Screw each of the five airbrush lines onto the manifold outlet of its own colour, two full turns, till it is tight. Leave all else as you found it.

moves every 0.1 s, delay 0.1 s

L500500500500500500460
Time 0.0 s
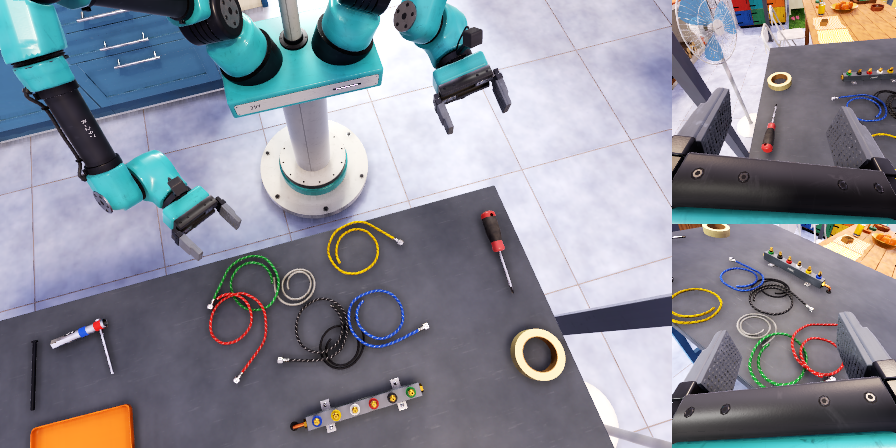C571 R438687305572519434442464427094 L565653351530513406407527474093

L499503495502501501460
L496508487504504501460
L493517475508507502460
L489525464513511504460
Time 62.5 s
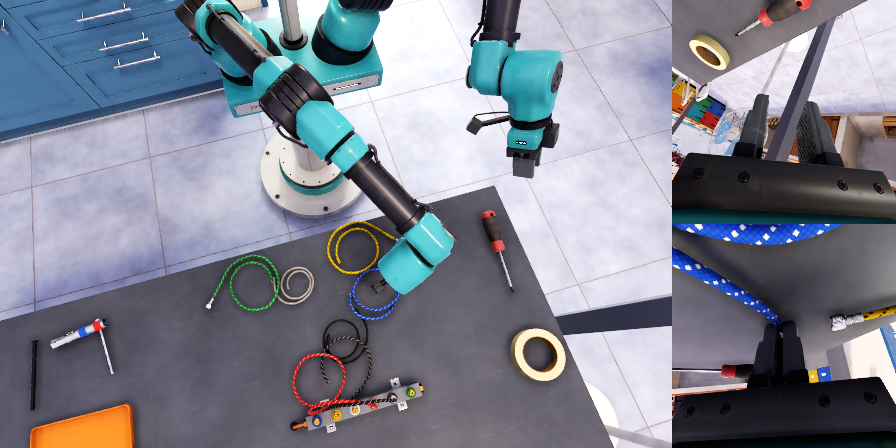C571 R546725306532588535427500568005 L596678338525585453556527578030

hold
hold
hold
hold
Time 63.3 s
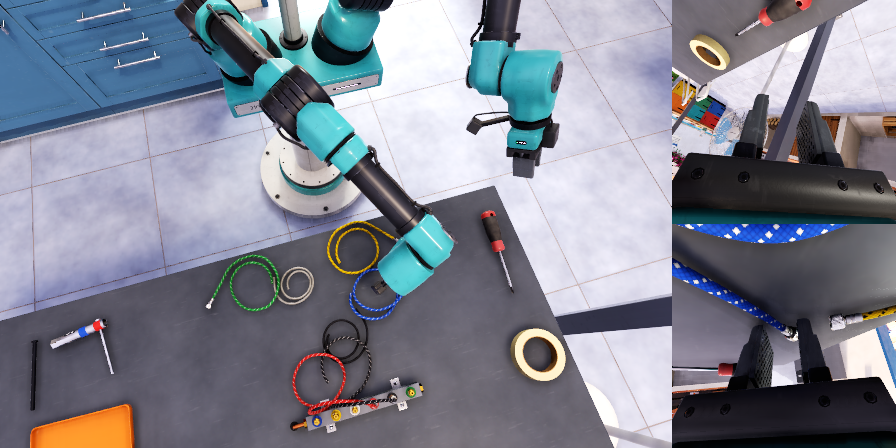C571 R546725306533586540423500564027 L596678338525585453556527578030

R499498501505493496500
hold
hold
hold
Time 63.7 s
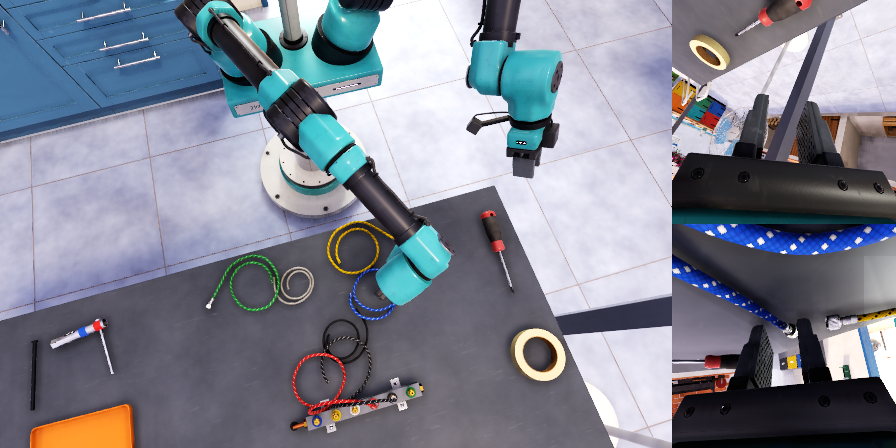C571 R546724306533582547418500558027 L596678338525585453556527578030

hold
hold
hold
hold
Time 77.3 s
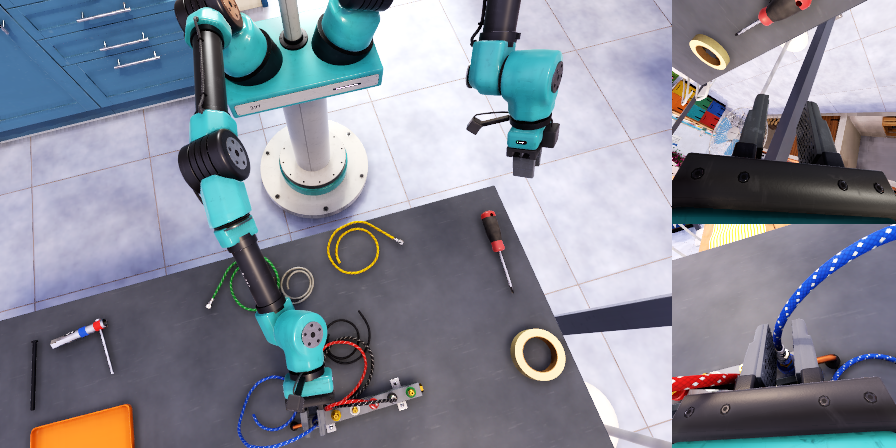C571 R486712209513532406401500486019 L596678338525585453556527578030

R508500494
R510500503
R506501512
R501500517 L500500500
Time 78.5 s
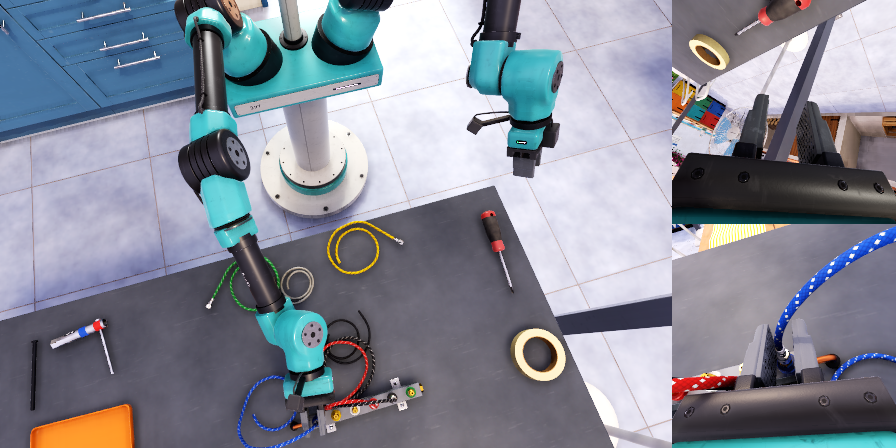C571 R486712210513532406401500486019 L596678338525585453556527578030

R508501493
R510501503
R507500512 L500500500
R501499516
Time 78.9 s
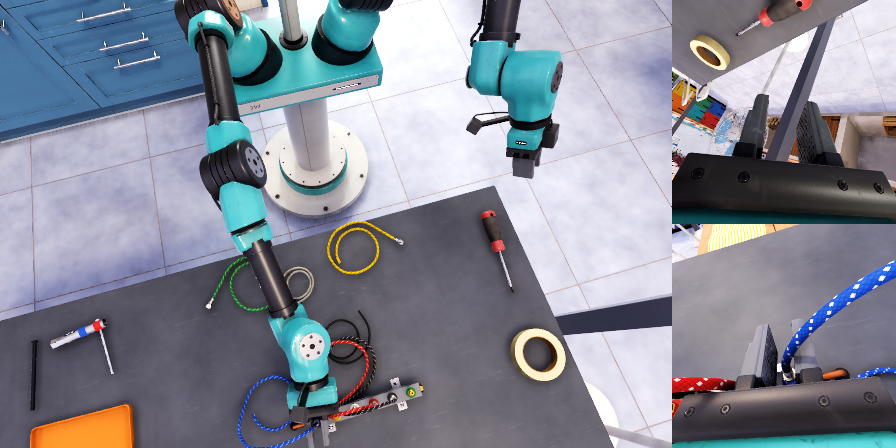C571 R488712209512531406401500487018 L596678338525585453556527578030

R501500516 L500500500
R500500512
R497499505
R497499501501499500500 L500500500
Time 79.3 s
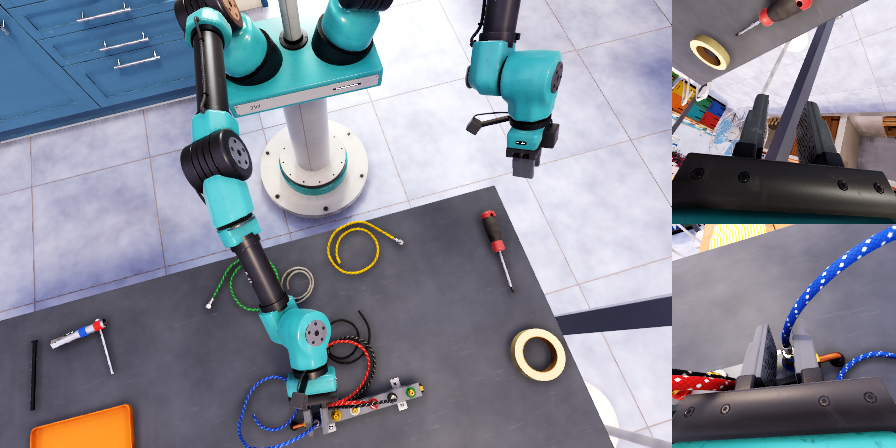C571 R487712213512531406401500487018 L596678338525585453556527578030

R498499500500497499500
R499499500500497499500 L500500500
hold
hold
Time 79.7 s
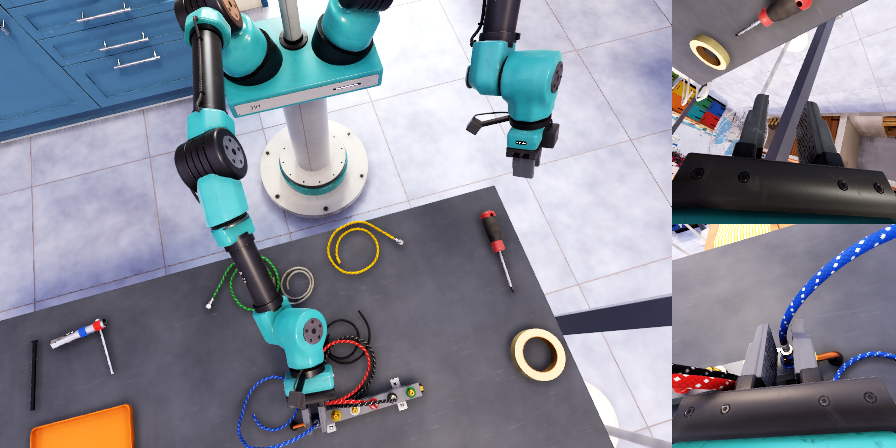C571 R487712213516531406401501484018 L596678338525585453556527578030

R499500499
hold
hold
hold
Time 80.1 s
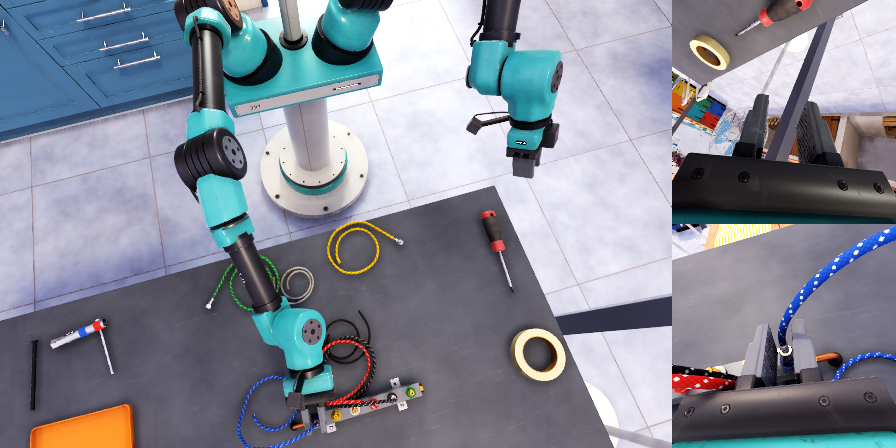C571 R487712213516531406401501484018 L596678338525585453556527578030

R500500500500500500482
hold
hold
hold
R500500500500502500500
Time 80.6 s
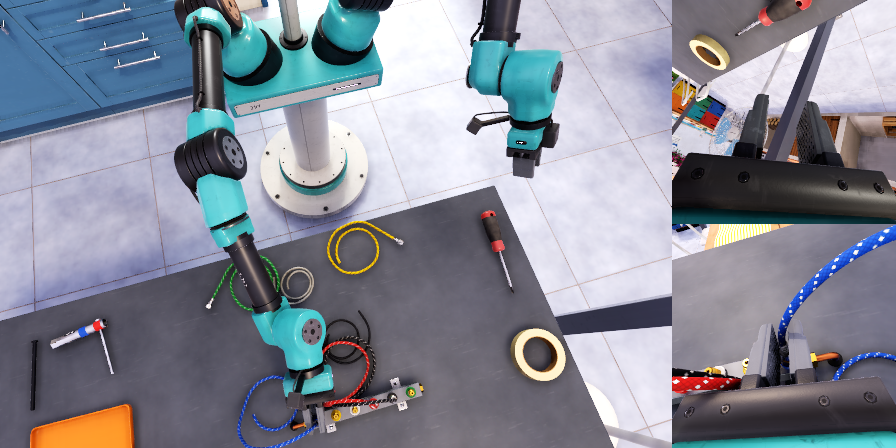C571 R487712213516531406401501484012 L596678338525585453556527578030

R500500500500505500500
R499500500500511501500
R498500500500519501500
R498500501500523500500
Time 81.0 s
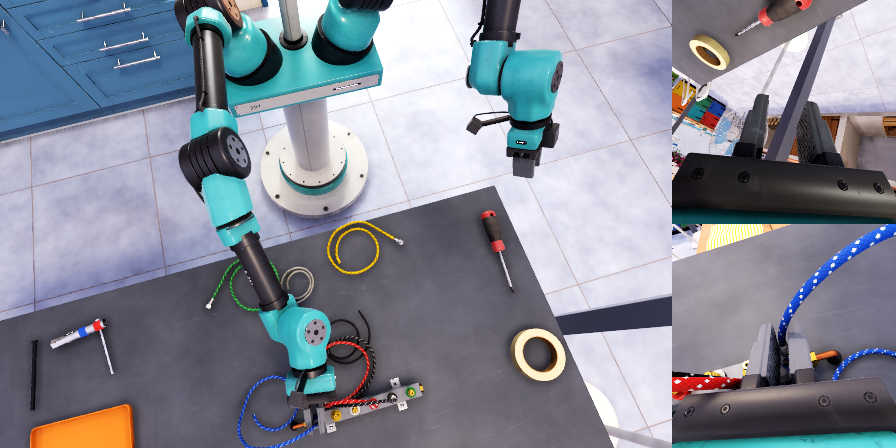C571 R486711213500531405400499500012 L596678338525585453556527578030

R499500501500520500500
R499500501500514500500
hold
hold
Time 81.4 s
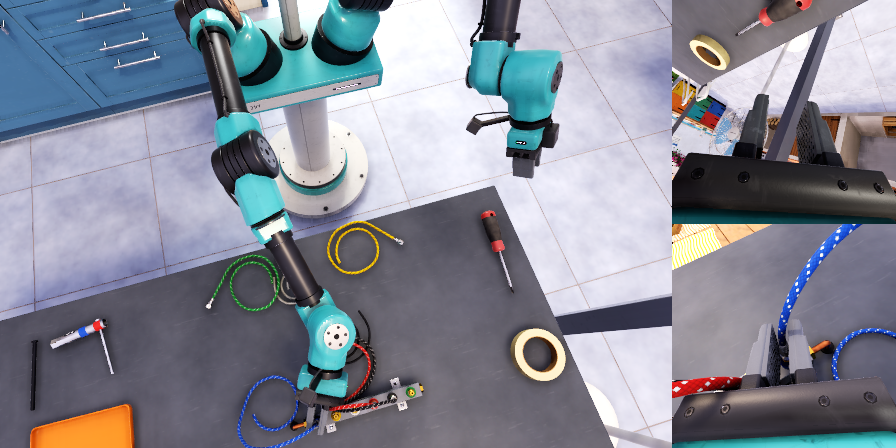C571 R486711213480531407402500521012 L596678338525585453556527578030

R500500502500501500518
R500499504 L500500500
R502497509
R504495515501500500500
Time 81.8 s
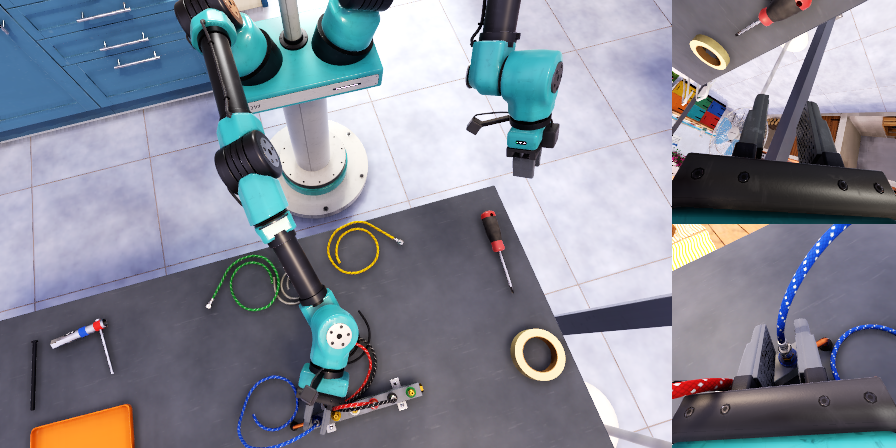C571 R486711214479531407402500522030 L596678338525585453556527578030

R507491524503499501500
R508490532505497501500
R508488538507495502500
R508487540509495501500
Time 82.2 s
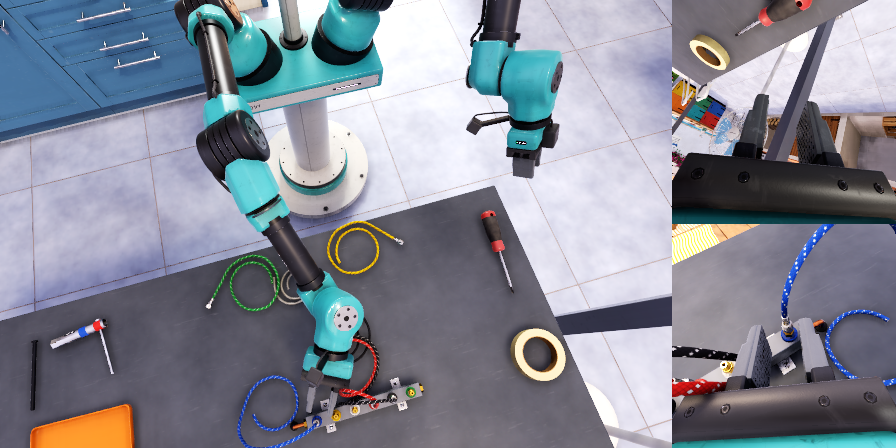C571 R489707226482535408402498518030 L596678338525585453556527578030

R511487541511498496500
R513487540512502490500
R515486540515507484500
R517486540517511478500
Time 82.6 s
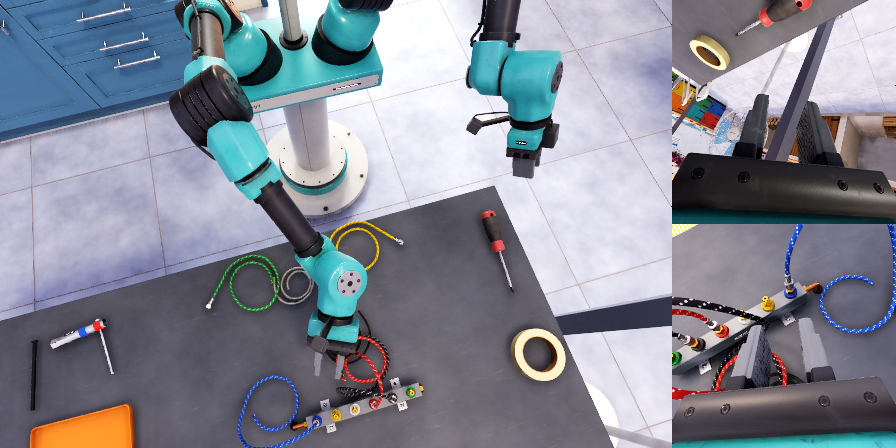C571 R494701244487550414402505517030 L596678338525585453556527578030

R519486541518513475500
R519487541518514475500
R521491541518515475500
R521495541518515475500
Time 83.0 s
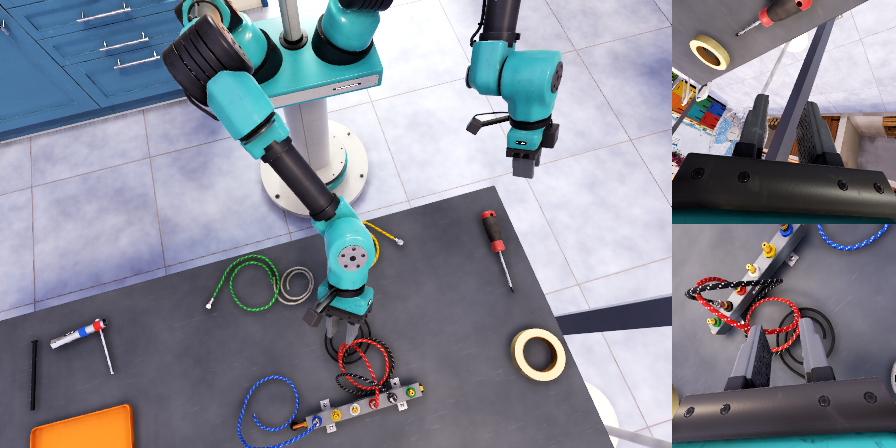C571 R502696262496574432414532540030 L596678338525585453556527578030

R522501540518515476500
R523505541519516477500
R524506541520517477500
R524506541520517477500
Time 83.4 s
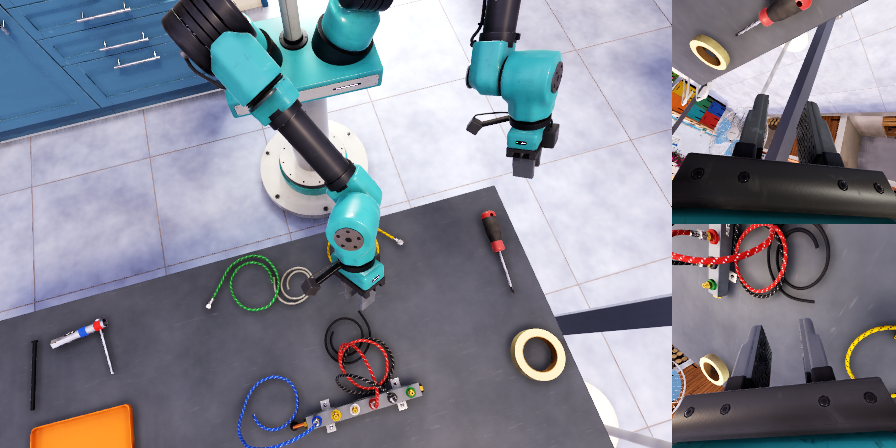C571 R512697280512588453442545568030 L596678338525585453556527578030

R524507540520517478500
R524506541520517478500
R522508539520518480500
R520511537521518482500
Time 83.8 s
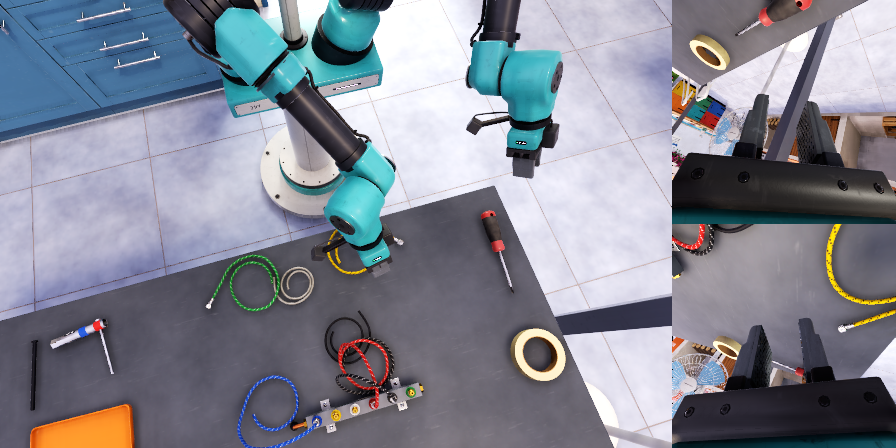C571 R522699297533590473476535590030 L596678338525585453556527578030

R518515535522519483500
R515518532521519484500
R511520524516514488500
R508521517511510492500
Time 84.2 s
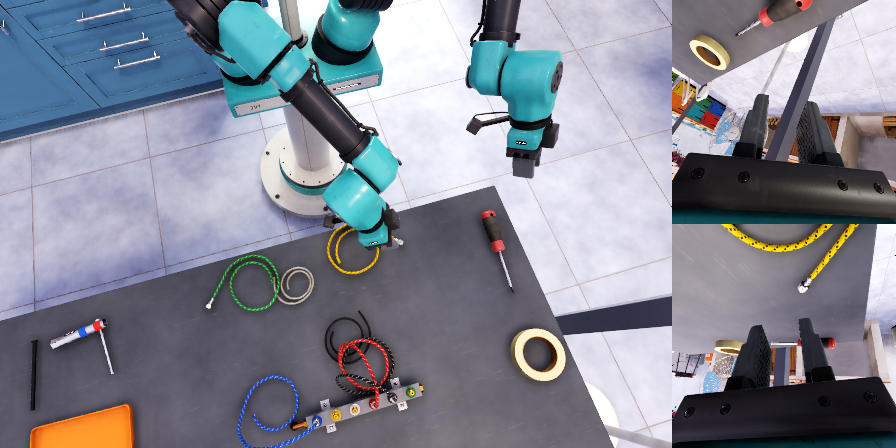C571 R529706312550586489508508599030 L596678338525585453556527578030

R505518509506506496500
R502513502
R500507499501500500500
hold
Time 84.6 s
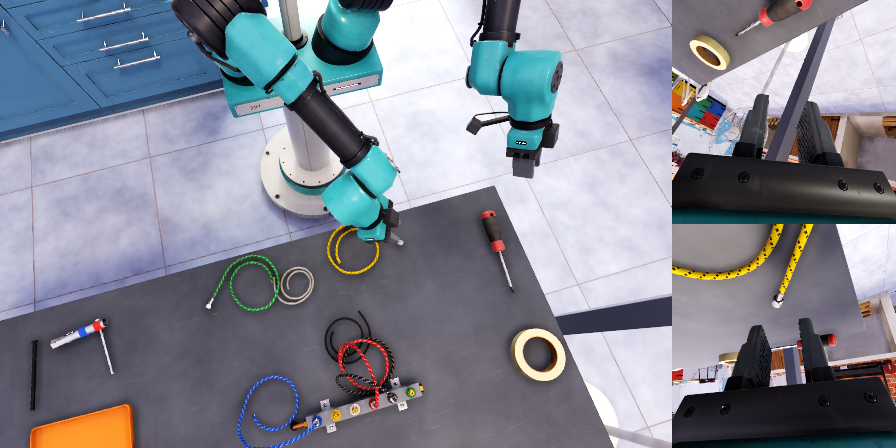C571 R530714315554584492515500599030 L596678338525585453556527578030

R500500500
hold
R501501500
R503505500
R507510500500500499500
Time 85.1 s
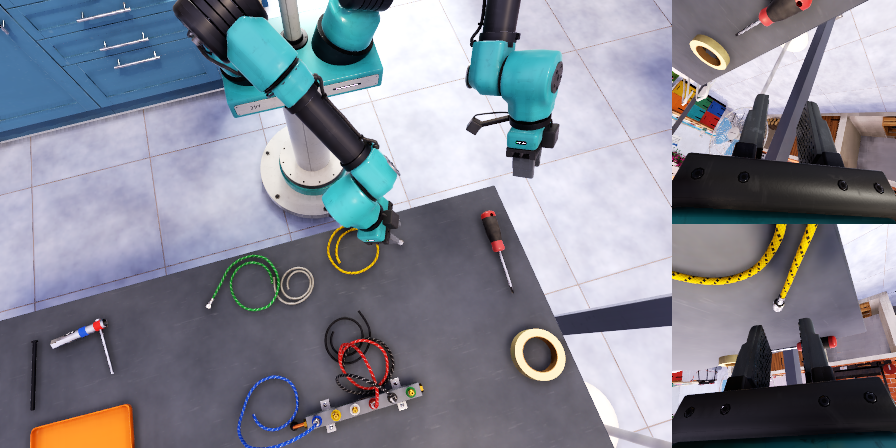C571 R531715315554584492515500599030 L596678338525585453556527578030

R510515499
R512518499500500499500
R511519499
R507516499499500499500
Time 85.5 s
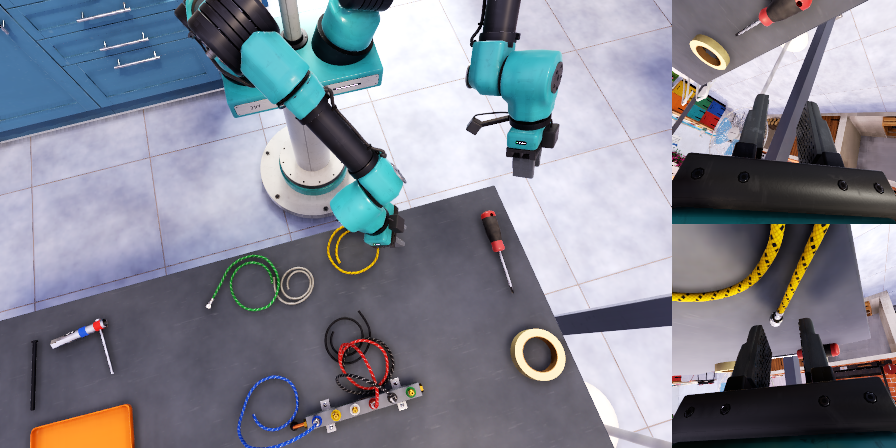C571 R536723314555583492515500599030 L596678338525585453556527578030

R503513500
R501508500
R500504500
hold
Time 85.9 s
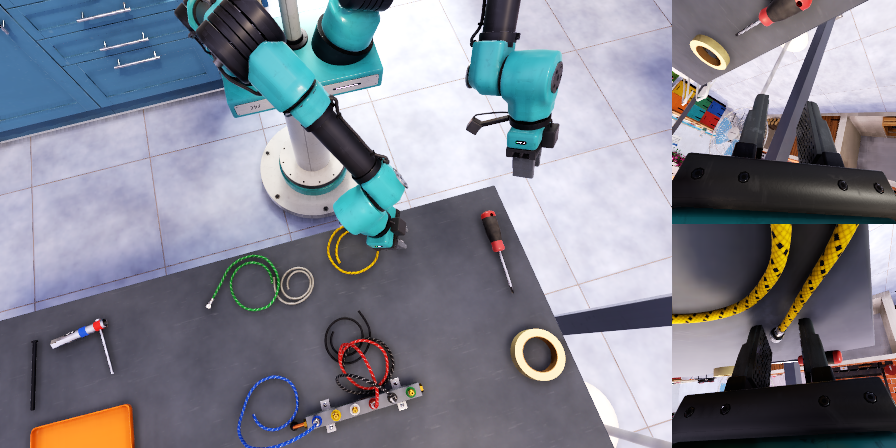C571 R536725314555583491515501599030 L596678338525585453556527578030

hold
R499502501501500500470
R498500501
hold
R500499501
hold
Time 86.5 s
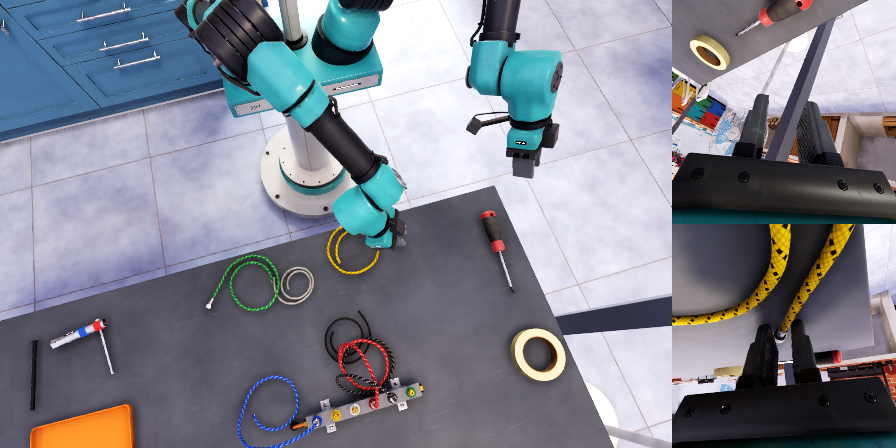C571 R536725315555583492515500599008 L596678338525585453556527578030

hold
hold
R500494500
R499487499
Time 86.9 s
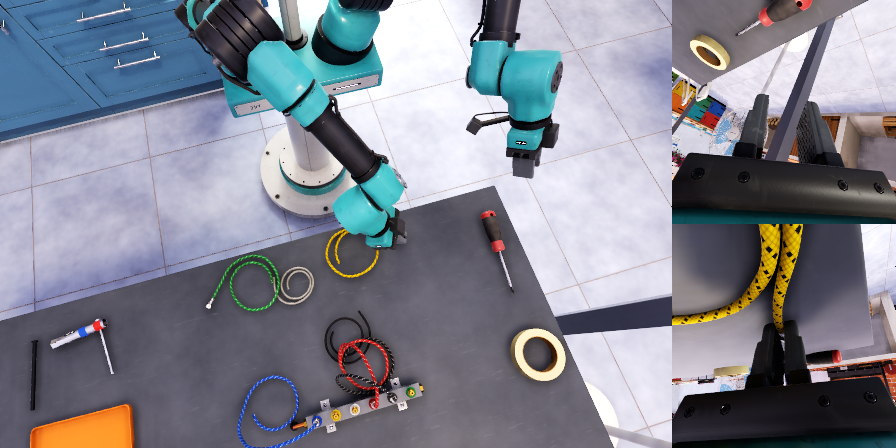C571 R536724315555583492515500599006 L596678338525585453556527578030

R498474499498499500500
R495463498495497501500
R490454496490493502500
R485448493486490503500
